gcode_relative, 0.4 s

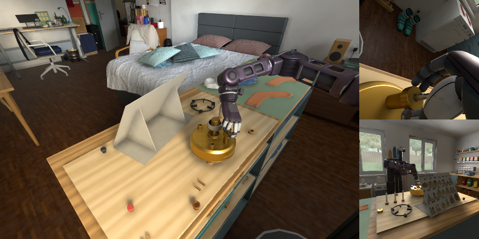R 467 -174 146, 18 11 -98, -50 86 0, 33, tips 12 16 104, 20 62 106, 5 62 105, -8 34 55, -18 32 50. Base. Camera 518 374 573, 20 -79 -58, -97 -24 -1

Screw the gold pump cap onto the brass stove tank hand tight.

G91 G1 X-0.2 Y-0.3 Z0.2 A0.0 B0.0 C0.0 S22.9
M100 (thumb) -0.1 4.6 0.0
M100 (index) 0.0 -5.8 -0.5
M100 (middle) 0.0 -4.3 0.1
